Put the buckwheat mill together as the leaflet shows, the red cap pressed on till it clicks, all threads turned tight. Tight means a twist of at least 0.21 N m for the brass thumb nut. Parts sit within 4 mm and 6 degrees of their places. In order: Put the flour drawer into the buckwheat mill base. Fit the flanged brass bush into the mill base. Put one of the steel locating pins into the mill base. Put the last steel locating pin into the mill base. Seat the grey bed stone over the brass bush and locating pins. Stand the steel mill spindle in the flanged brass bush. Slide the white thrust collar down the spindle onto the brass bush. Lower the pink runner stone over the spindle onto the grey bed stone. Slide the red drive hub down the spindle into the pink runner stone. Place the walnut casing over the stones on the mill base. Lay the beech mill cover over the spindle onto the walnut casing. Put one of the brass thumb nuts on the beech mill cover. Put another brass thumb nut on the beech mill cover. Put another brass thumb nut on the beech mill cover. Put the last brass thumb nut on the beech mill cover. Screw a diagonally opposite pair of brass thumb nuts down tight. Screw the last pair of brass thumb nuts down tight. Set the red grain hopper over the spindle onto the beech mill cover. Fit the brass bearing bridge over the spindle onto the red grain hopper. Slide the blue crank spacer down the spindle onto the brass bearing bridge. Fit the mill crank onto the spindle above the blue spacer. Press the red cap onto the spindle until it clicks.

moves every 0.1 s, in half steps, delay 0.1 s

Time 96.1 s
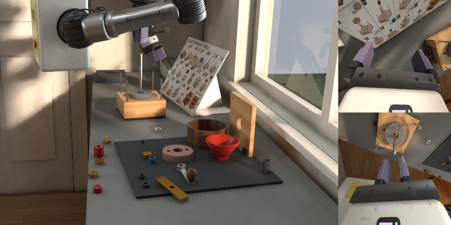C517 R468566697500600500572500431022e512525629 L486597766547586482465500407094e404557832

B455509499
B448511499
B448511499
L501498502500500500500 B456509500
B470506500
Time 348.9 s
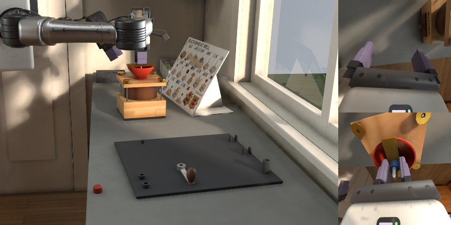C517 R470587697500600500529500404032e468547615 L439593756549587495491499400094e365570819

R500486500
R500466500
R500444500
R502432499
R506436484500496500517e496460486
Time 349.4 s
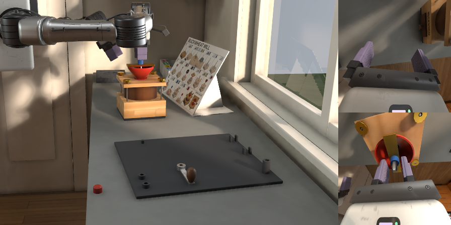C517 R470579697500600500529500404032e468542616 L439593756549587495491499400094e365570819

R512454458500486500500
R519480428498478501500
R525506408498472501500
R527524398500468500500
R529534398500468500500
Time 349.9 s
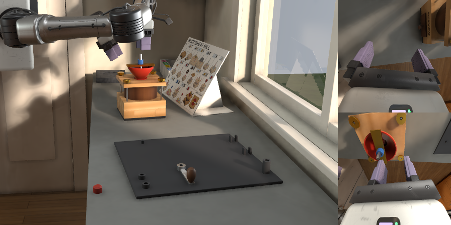C517 R475572681500600500545500411049e464541598 L440593756549587495491499400094e365570819

R529538398500468500500
R530540399500468500500
R530542399500468500500e460518415
R528542400498468501500e458514420
R528542400498470501500e454512426
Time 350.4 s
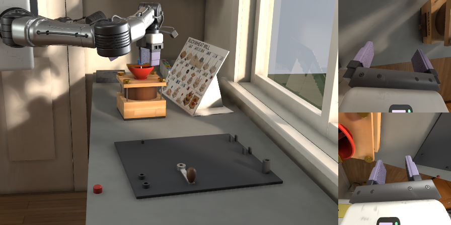C517 R482583654500600501569500428049e454547575 L439593756549587495491499400094e365570819

R528544400500470500500
R530542399500468500500
R530542399500468500500
R528542400500468500500
R528542400499468498500
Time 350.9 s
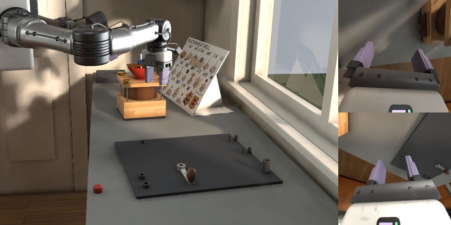C517 R490594627499600501587501450049e441550559 L439593756550587495491499400094e365570819

R528542400499470498500
R528542400500470500500
R529542398500468500500
R529542398499468498500
R528542400499468498500
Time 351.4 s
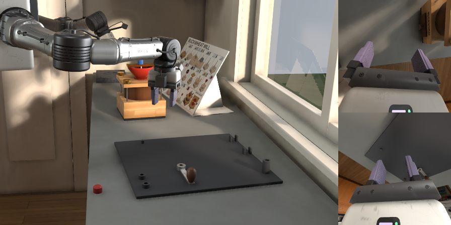C517 R497605600499600501597501477049e432552550 L439593756549587495491499400094e365570819

R529540402499468498500
R530542399500468500500
R528542400500468500500
R527544403499470498500e502500499
R528544409499472498500e507504506
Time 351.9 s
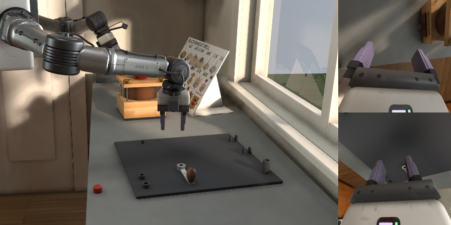C517 R505617574499600501600501506049e429553548 L440593756549587495491499400094e365570819

R525540419499474498500
R519536435500478500500
R515532454500484500500
R509526472499490498500
R505518487
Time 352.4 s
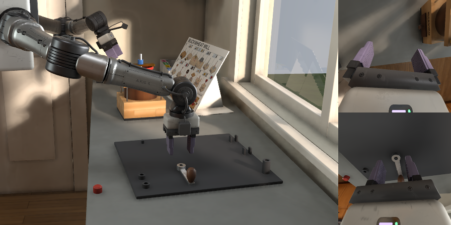C517 R509626556500600501597500524049e431556550 L439593756550587495491499400094e365570819

R502508495
hold
R500500500498500501500
hold
hold
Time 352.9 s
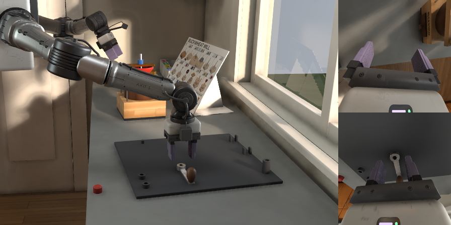C517 R510628554500600500596500526049e432557551 L439593756549587495491499400094e365570819

R500512500
R502526499500498500500
R501534502
R501532502
R500526500
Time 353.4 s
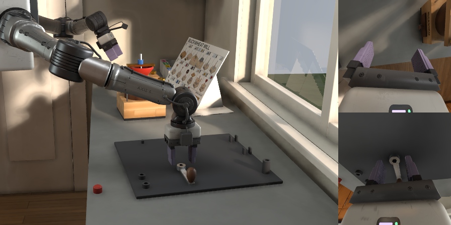C517 R510633555500600500596500527049e434559553 L439593756549587495491499400094e365570819

R499520498
R500510500
hold
hold
R500500500500500500460
R500500500500500500460
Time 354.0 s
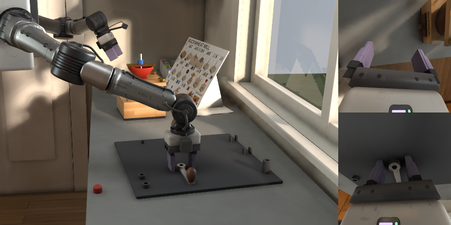C517 R510637554500600500596500527049e434560553 L439593756549587495491499400094e365570819

R500500500500500500460
hold
hold
R500500500500500500460
R500500500500500500466
hold
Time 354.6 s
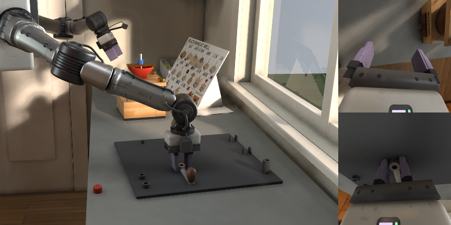C517 R510637554500600500596500527025e434560553 L439593756549587495491499400094e365570819

hold
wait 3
R500482500
R498464505500502500500
R493454525500508500500
R487452550500516500500
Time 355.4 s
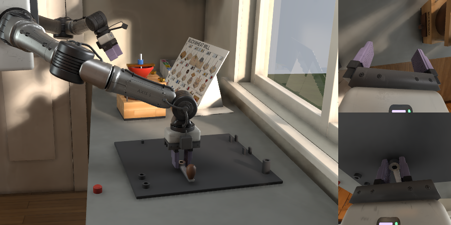C517 R510632555500600500597500526025e432558551 L439593756549587495491499400094e365570819

R480452574500522500500
R474452586500526500500
R472452591501528502500
R473454593501530502500
R474456595501530502500e505484502
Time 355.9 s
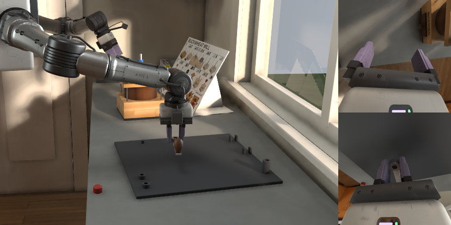C517 R504619576500600499600500504025e429554549 L439593756549587495491499400094e365570819

R475456596502530499500
R473456597502530499500
R472458595501530502500
R472458595501528502500
R474458595501528502500
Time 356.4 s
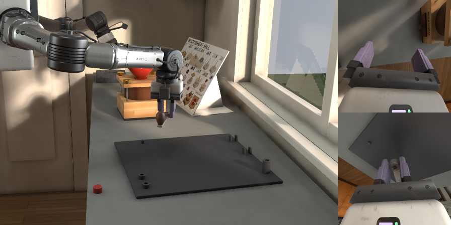C517 R497608601500600500597500477025e433552552 L439593756549587495491499400094e365570819

R474456595501530502500
R472458595501530502500
R472458595500530500500
R474458595500530500500e544488546
R474456595500528500500e547482551
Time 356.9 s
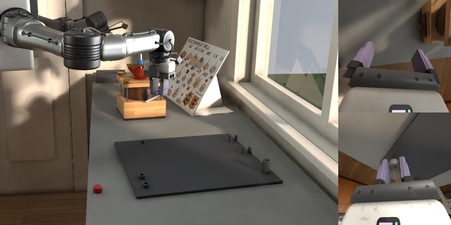C517 R490596626500600500587500451025e443550561 L439593756549587495491499400094e365570819

R474456595501528502500
R474458595501530502500
R472456595500530500500
R472458595500530500500
R474456595500530500500
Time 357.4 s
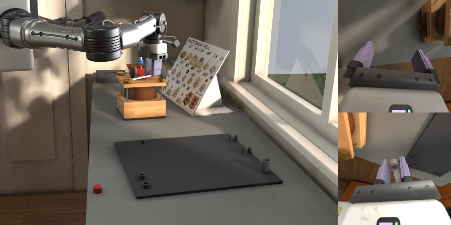C517 R483585651500600500571500430025e455547577 L440593756549587495491499400094e365570819

R473458593500530500500
R473458593500528500500
R472460595501528502500e531472585
R473464597503530501500e526470589
R473470593502530499500
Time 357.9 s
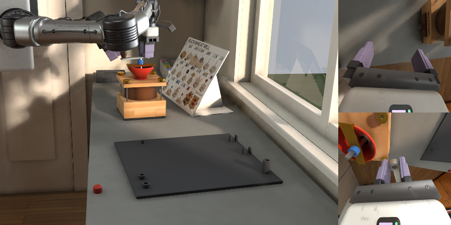C517 R476574676499600500550500413025e464540599 L439593756549587495491499400094e365570819

R474480586500528500500
R478492573500522500500
R484508557500518500500
R491518535
R496522515500504500500
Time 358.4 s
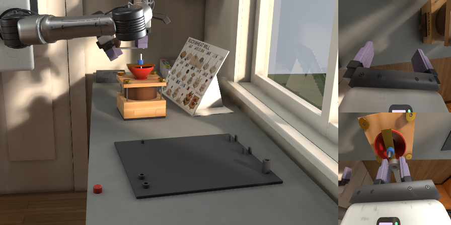C517 R470572696500600500530500405025e467539616 L440593756549587495491499400094e365570819

R497514503
hold
R500500500
hold
hold
hold
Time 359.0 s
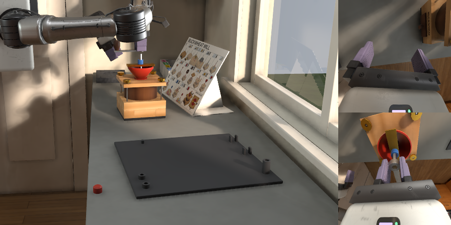C517 R470574697500600500529500404025e467540616 L439593756549587495491499400094e365570819

R500504500501500502500
R499508498
R499510498
R500512500
R500510500
R500510500
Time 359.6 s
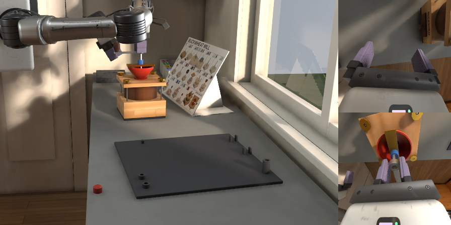C517 R470577697499600500529500404025e468542616 L439593756549587495491499400094e365570819

R500518500
R500526500
R500526500
R500520500
R500512500
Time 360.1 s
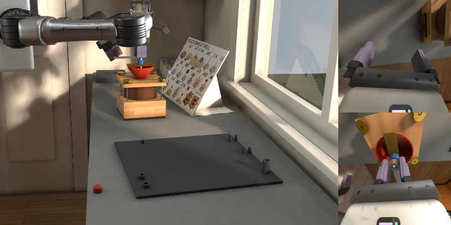C517 R470581697499600500529500404025e468544615 L439593756549587495491499400094e365570819

hold
hold
R500502500500500500512
hold
hold
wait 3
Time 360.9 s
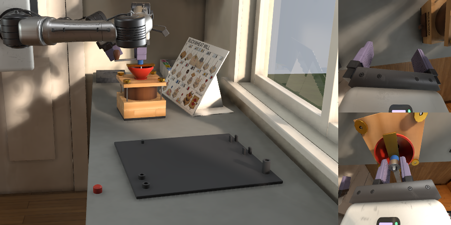C517 R470583697499600500529500404036e468545615 L439593756549587495491499400094e365570819

hold
hold
R500486500
R502466499e499478498
R502448495500500500510e498468496
R501440487e497468488
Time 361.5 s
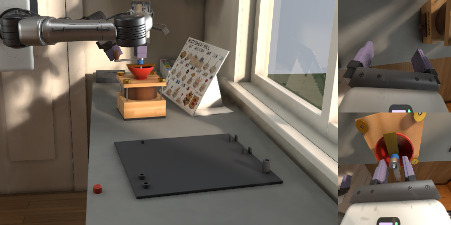C517 R470580697499600500529501404037e468543615 L439593756549587495491499400094e365570819

R496452462500498500500e494478467
R492476427e489492431
R491500401e482504405
R492518392500498500500e475514393
R490528393e468520392
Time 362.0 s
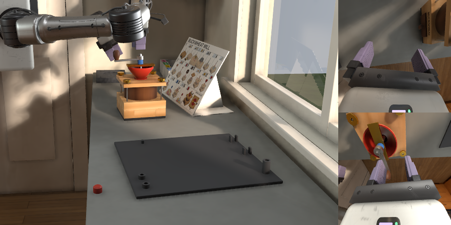C517 R468571680500600500530501405047e464540596 L440593756550587495491499400094e365570819

R490534393498498501500e461522397
R491536395498498501500e454518400
R491538395
R491536395500498500500
R491536395500496500500
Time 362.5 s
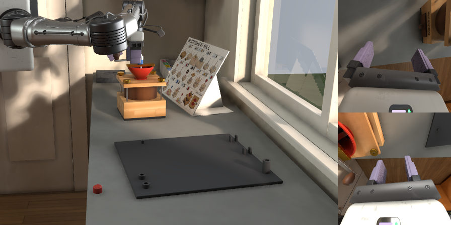C517 R466580652500600500532501405047e450545569 L439593756550587495491499400094e365571819

R491536397
R491538397
R491538395498498501500
R491536395
R491536395500498500500
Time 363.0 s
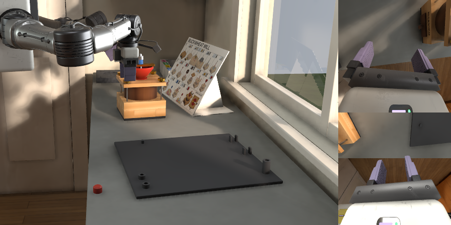C517 R463590624500600500534500406047e428549547 L439593756549587495491499400094e365571819

R491538395500498500500
R491538395
R491536397500498500500
R491536397
R492536394500498500500
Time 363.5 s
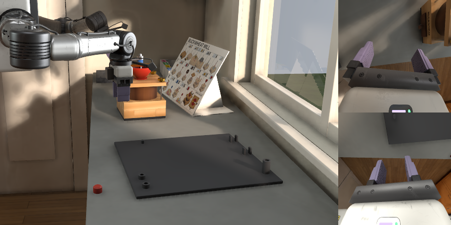C517 R461600596499600501536501407047e404547535 L439593756549587495491499400094e365571819

R492536394
R491536395499498498500
R491536397e442492488
R491536395498498501500e450496491
R491538397e460496494
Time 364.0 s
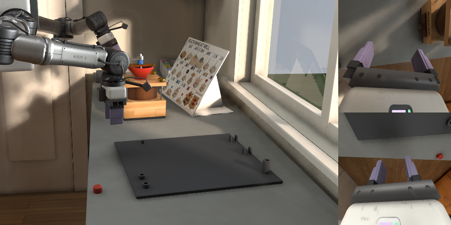C517 R458610568500600501538501407047e387543531 L439593756550587495491499400094e365570819

R491538395500498500500e468496497
R491536397499498498500e468496497
R491538395e479500498
R490538399499498498500e488504499
R493538405
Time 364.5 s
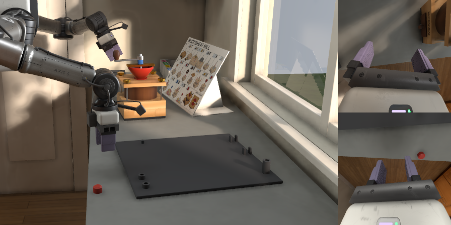C517 R456620541499600501539501408047e380543531 L439593756550587495491499400094e365570819

R493536416500498500500
R494534433
R496530451
R499524468
R499516483497500499500
